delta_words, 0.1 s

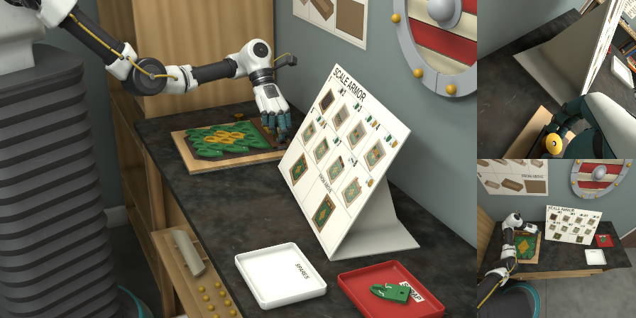R 77 700 1558, 0 100 0, 39 0 -92, 26, tips 15 25 124, 24 66 125, 7 67 125, -10 41 56, -22 41 52. Base. Camera 748, -2 44 90, 100 4 0

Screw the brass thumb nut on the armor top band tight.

R left 1 near 1 ccw 26 open 5t500497500i500503500m500502500r500500500l500500500 B500500500
